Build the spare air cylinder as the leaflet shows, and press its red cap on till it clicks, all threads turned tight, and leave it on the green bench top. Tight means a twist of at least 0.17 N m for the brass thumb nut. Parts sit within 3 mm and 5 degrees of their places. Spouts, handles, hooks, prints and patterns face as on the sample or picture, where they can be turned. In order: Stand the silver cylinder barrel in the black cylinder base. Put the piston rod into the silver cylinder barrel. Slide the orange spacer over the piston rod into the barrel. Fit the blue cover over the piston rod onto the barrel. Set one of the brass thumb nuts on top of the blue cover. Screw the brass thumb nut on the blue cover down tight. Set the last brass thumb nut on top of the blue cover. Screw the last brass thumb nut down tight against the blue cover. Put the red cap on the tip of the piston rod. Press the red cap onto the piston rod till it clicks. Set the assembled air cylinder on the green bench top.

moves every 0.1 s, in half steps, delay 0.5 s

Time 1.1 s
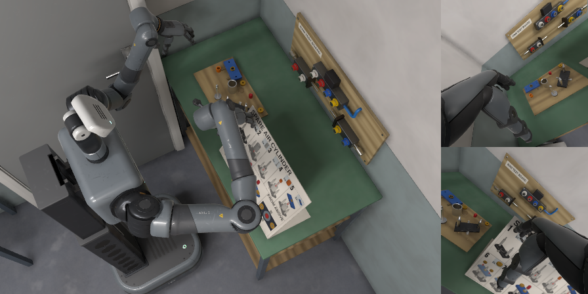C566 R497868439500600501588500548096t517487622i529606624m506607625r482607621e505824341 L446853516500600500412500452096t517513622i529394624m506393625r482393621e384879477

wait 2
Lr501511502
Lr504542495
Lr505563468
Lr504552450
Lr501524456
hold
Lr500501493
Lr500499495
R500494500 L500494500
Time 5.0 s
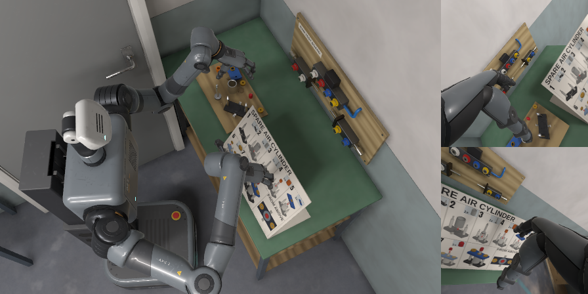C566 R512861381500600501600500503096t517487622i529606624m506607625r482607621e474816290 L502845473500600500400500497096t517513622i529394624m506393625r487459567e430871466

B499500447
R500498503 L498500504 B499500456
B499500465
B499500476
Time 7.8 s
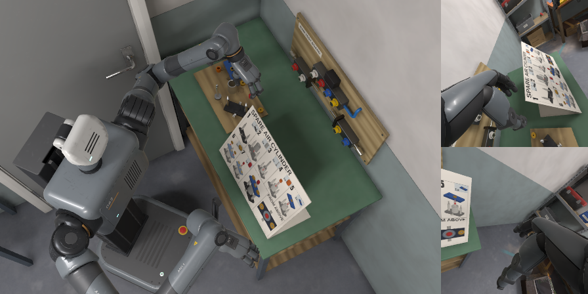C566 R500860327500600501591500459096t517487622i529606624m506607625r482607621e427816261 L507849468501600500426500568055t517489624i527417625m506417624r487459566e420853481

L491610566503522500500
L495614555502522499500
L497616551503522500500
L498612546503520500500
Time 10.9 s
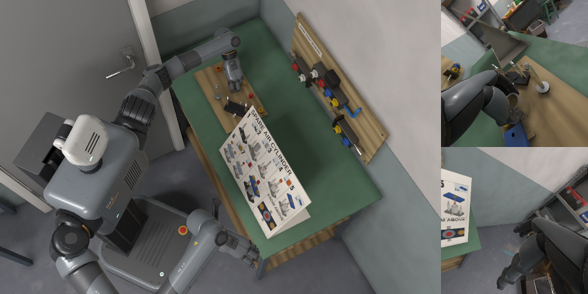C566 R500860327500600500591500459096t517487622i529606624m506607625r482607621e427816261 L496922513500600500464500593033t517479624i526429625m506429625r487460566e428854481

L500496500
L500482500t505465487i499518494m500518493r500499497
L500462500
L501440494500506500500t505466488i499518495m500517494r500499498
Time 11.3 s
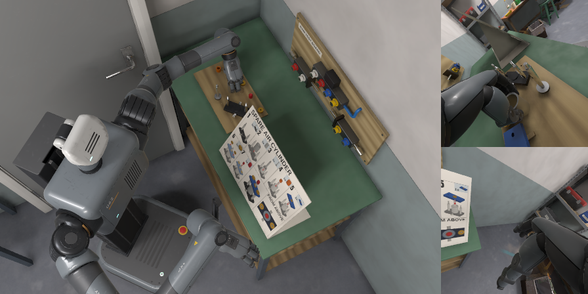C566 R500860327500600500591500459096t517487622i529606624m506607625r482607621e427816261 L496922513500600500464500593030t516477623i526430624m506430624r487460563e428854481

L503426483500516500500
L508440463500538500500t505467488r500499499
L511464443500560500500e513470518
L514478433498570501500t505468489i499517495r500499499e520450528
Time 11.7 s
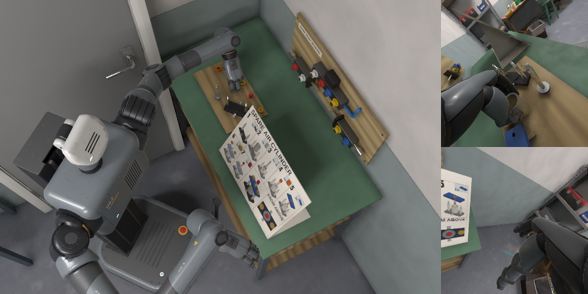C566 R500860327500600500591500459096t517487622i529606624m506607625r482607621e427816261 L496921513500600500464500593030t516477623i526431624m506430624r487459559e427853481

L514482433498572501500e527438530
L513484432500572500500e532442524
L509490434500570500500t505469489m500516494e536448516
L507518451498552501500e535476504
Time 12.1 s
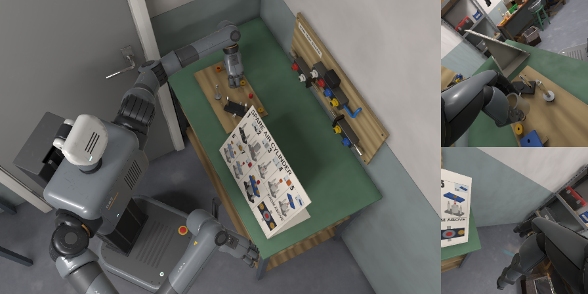C566 R500860327500600500591500459096t517487622i529606624m506607625r482607621e427816261 L497907509500600501478500598030t516477623i526431625m506430625r487458557e424850483

L505548469498532501500e529508492
L503558488500514500500e521522488
L502552499500504500500
L498532501
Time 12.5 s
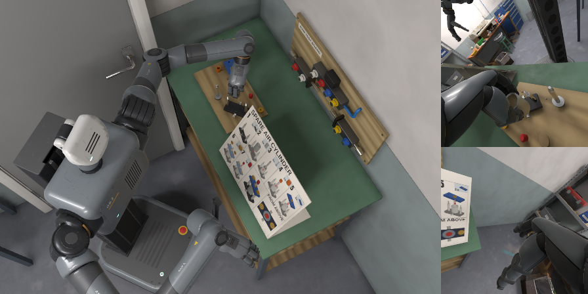C566 R500860327500600500591500459096t517487622i529606624m506607625r482607621e427816261 L500903495500600501531499595030t516477623i526430625m506430625r486457556e430839489

hold
hold
hold
hold
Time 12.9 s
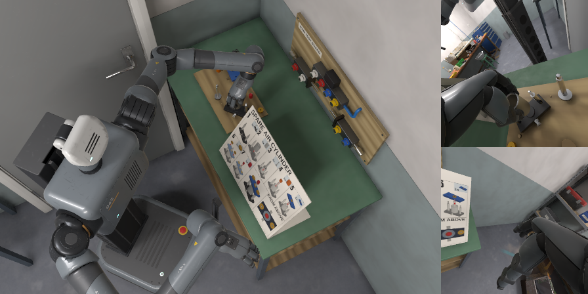C566 R500860326500600500591500459096t517487622i529606624m506607625r482607621e427816261 L501911487500600500556500583030t517477623i526430625m506430625r486457556e436838488

hold
hold
hold
L498508501
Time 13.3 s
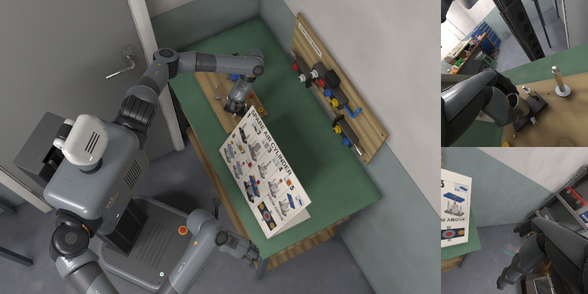C566 R500860327500600500591500459096t517487622i529606624m506607625r482607621e427816261 L501915488500600500556500583030t517477623i526430625m506430625r486457556e437840487

L500516503
L500518503
L500514500
L500508500
hold
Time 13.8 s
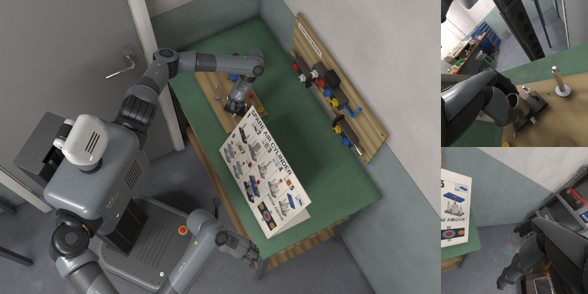C566 R500860327500600500591500459096t517487622i529606624m506607625r482607621e427816261 L501915488500600500556500583030t517477623i526430625m506430625r486457556e437840487

hold
hold
Lt502476493i499513497m500512496
Lt501492498i500504499m500504499
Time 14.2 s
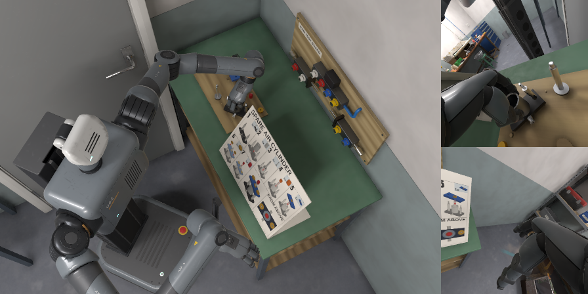C566 R500860327500600500591500459096t517487622i529606624m506607625r482607621e427816261 L501918488499600500556500583030t517477623i526430625m506430625r486457556e438841486

Lt500501500i500499500m500499500
Lt500501500i500499500m500499500
Lt500501500i500498500m500498500
Lt500501500i500498500m500498500
Lt500505500i501494500m500495500r500501502
Lt500509500i501491500m500490500r500501505
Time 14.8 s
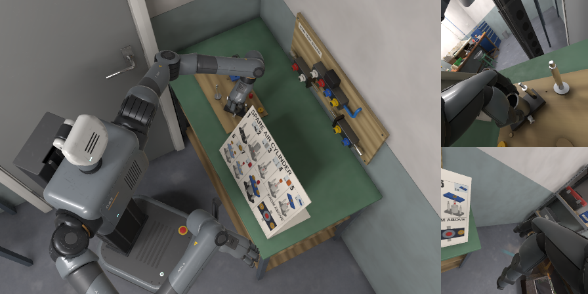C566 R500860326500600500591500459096t517487622i529606624m506607625r482607621e427816261 L501918488500600500556500583032t517479623i526430625m506430625r486457556e438841486

Lt500506500i501494500m500493500r500503506
Lm500497500r500502506
Lr500501505
Lr500500504
Lt500499500
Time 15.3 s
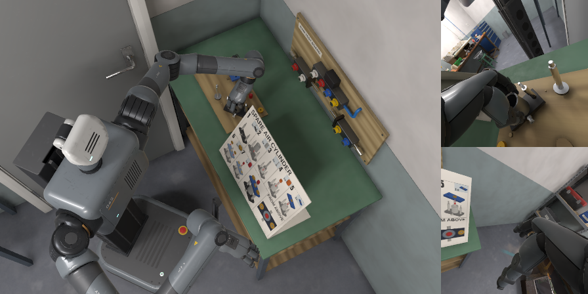C566 R500860327500600500591500459096t517487622i529606624m506607625r482607621e427816261 L501919488500600500556500583041t517483623i526425625m506425625r487458557e438841486

hold
hold
L499476498
L497450502t500497500i500503500m500503500
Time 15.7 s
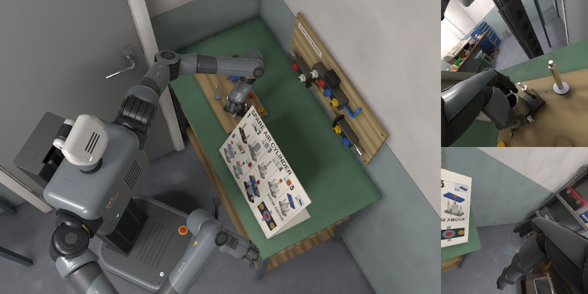C566 R500860327500600500591500459096t517487622i529606624m506607625r482607621e427816261 L501919488500600500556500583051t517487623i527420625m506420625r487460565e438841486

L477436519500498500500t500492500i499508500m500509500
L454434538t500499500i500502500m500502500e451454525
L432448556500496500500t501490499i500505499m500505498r500500499e443440526
L421466564500496500500t500499500i500503500m500503500r500500501e441448520
L432480556500496500500t500497500i500505500m500505500e451468511
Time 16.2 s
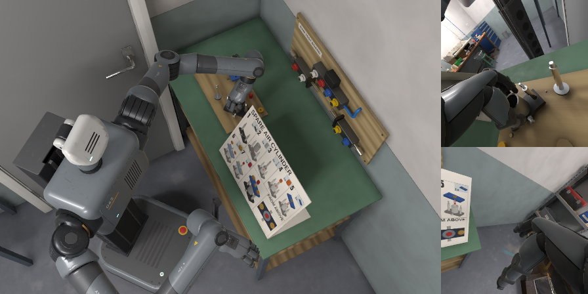C566 R500860327500600500591500459096t517487622i529606624m506607625r482607621e427816261 L501917488500600500556500583050t517487623i527420625m506420625r487460566e437841486

L452486539498496501500t500498501i500504501m500504501r500500501
L475492520i500503500m500503500
Lt500498500i500501500m500501500
L500500500t501486497i499508498m500507498r500500498
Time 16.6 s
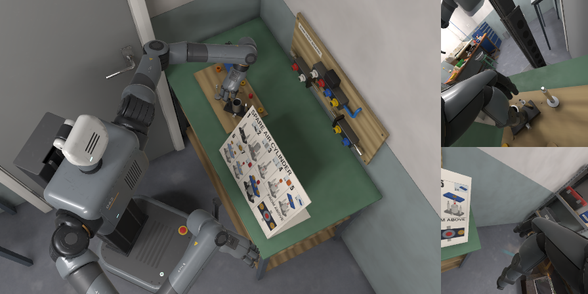C566 R500860326500600501591500459096t517487622i529606624m506607625r482607621e427816261 L492904496500600500554500584040t517482623i526425625m506425624r487460566e428831492

Lt500498500i500501500m500501500r500500499
Li500499500m500499500
Lr500500501
L500500500
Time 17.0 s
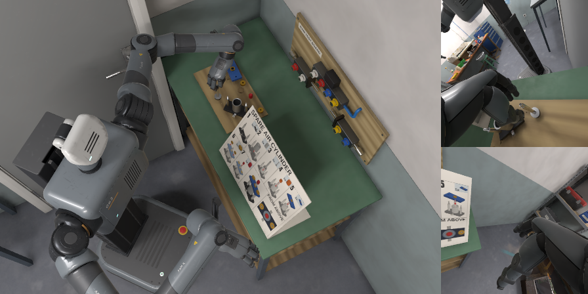C566 R500860327500600500591500459096t517487622i529606624m506607625r482607621e427816261 L480901505500600499552500585030t517477624i526431625m506431625r487460567e420826493

hold
hold
L498524501
L497548502
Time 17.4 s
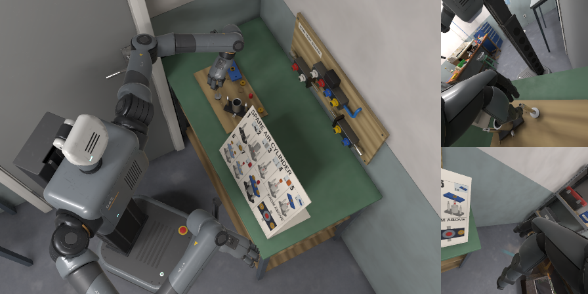C566 R500860327500600500591500459096t517487622i529606624m506607625r482607621e427816261 L480901505500600500552501585023t517472623i525433624m506433624r487460566e420826493

L498552501
L500540500502500499500t500496500i500502500m500502500
L497522500t500493500i500504500m500505500
Li500504500
Lt500494500i500504500m500505500
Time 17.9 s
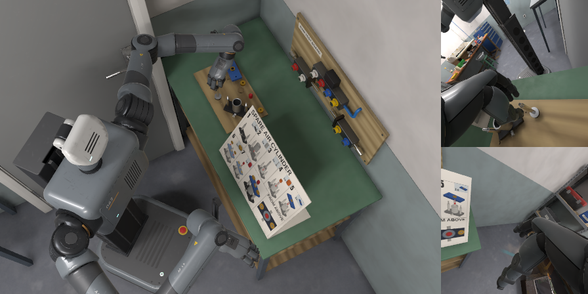C566 R500860327500600500591500459096t517487622i529606624m506607625r482607621e427816261 L480903505499600500552500585027t517475624i525431624m506431624r487460567e420827493

Lt500495500i500504500m500505500
Lt500495500i500504500m500505500
Lt500495500i500505500m500505500
Lt500495500i500505500m500505500
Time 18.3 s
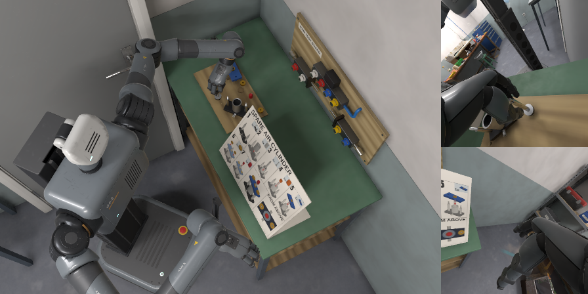C566 R501860327500600500591500459096t517487622i529606624m506607625r482607621e427816261 L480911505500600500552500585022t517472624i525433625m506433624r487460567e422831492

Lt500498500i500505500m500500499
L500500500t500500499i500505500m500499499
Lt500496499i500501500m500502500
Lt500492498i500501499m500505499r500500499
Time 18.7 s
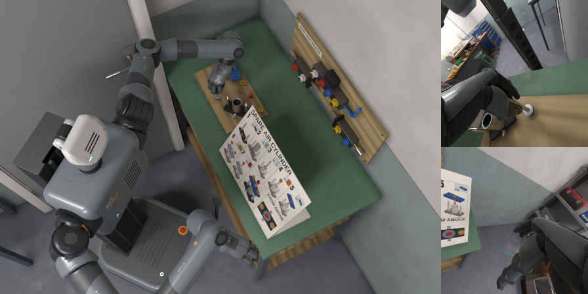C566 R500860327500600500591500459096t517487622i529606624m506607625r482607621e427816261 L480911505500600500552500585009t517465624i525438625m506440624r487460567e422831492

Lr500500497
hold
Lt500494498i500502499r500500497
Lr500500497
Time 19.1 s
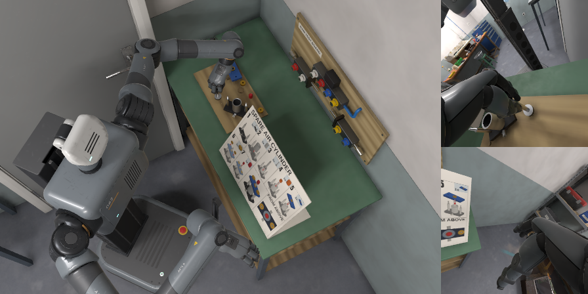C566 R500860327500600500591500459096t517487622i529606624m506607625r482607621e427816261 L480911505500600500552500585005t517463624i524443625m506441624r487460567e422831492

hold
L500496500
L500482500r500499499
L500464500
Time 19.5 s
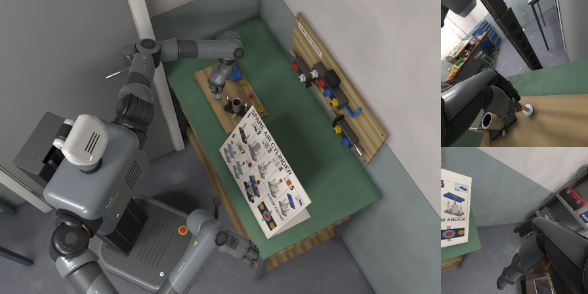C566 R500860327500600500591500459096t517487622i529606624m506607625r482607621e427816261 L480911505500600500552500585003t517462624i524443625m506441625r487460564e422831492

L500442497
L500422497e484464509
L504408495t501493498r500499499e487458509
L512410489498498501500m500505498r500499498e492464506
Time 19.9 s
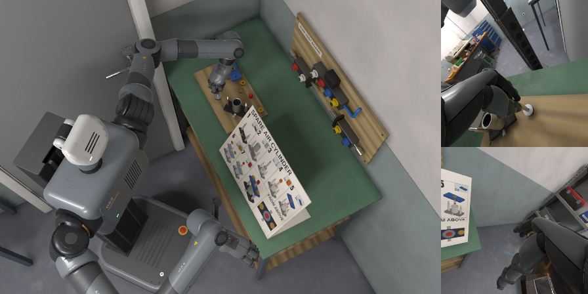C566 R500860327500600500591500459096t517487622i529606624m506607625r482607621e427816261 L480911505500600500552500585003t517462624i524443624m506441625r487460562e422831492

L540436466497494500500t501492498i500503500e515482504
L568468444497490500500i500503499e538494502
L581494432498488501500t500493498r500500499
L577510435500488500500
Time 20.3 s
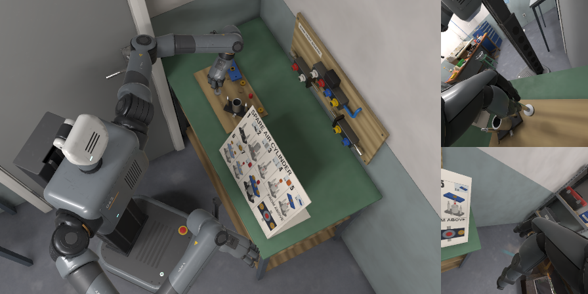C566 R500860327500600500591500459096t517487622i529606624m506607625r482607621e427816261 L480899505500600501552499585003t517462624i524443624m506441625r487459561e419826493

L551526458500492500500
L522536482
L504526495
hold
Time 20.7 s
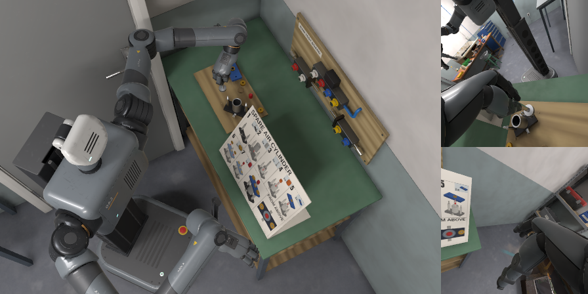C566 R500860327500600500591500459096t517487622i529606624m506607625r482607621e427816261 L488886499500600500549500587003t518461624i524443625m506441625r487458559e421821494

hold
hold
L500500500
hold
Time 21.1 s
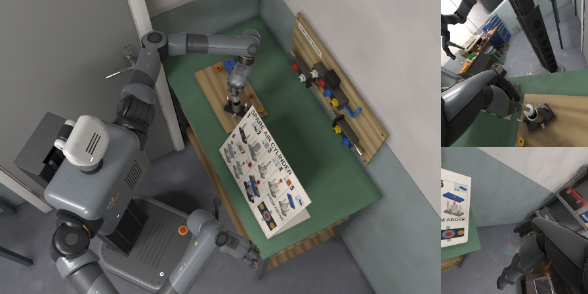C566 R501860326500600500591500459096t517487622i529606624m506607625r482607621e427816261 L500890489499600500544500590003t517461624i524443624m506441625r487458558e430824493

hold
hold
L503504500
L507510500
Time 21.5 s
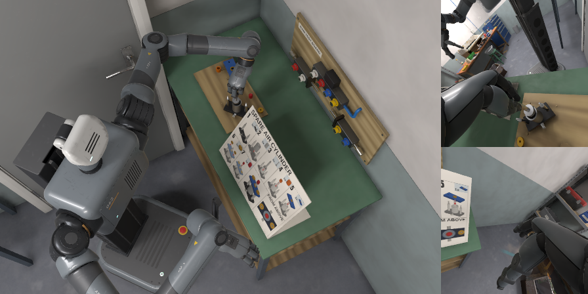C566 R500860327500600500591500459096t517487622i529606624m506607625r482607621e427816261 L499892489500600500544500590003t517461624i524443624m506441625r487458558e430824493

L506514501
L503514500
L500508500
hold
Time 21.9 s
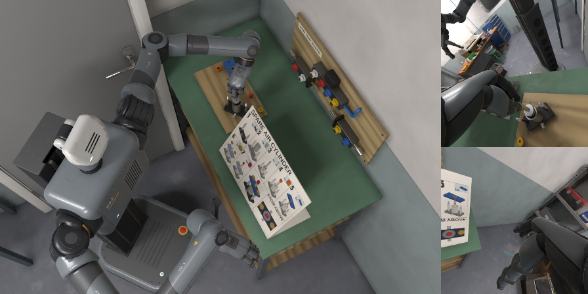C566 R500860327500600500591500459096t517487622i529606624m506607625r482607621e427816261 L499892489500600500544500590003t517461624i524443624m506441625r487458558e430824493

L497502500
hold
Lt500491497m500506497
L501510502t500485495i500505499m500509496
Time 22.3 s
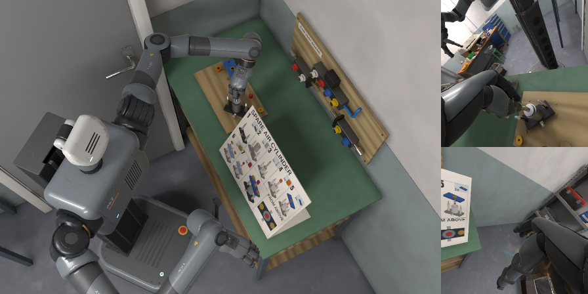C566 R500860327500600500591500459096t517487622i529606624m506607625r482607621e427816261 L501894489500600500544500590003t517461624i524443624m506442625r487458558e432825492

L501518502t501482493i499508498m500511495r500500499
L500528503t501482493r500499499
L500536503r500499499
L500540503e507510495
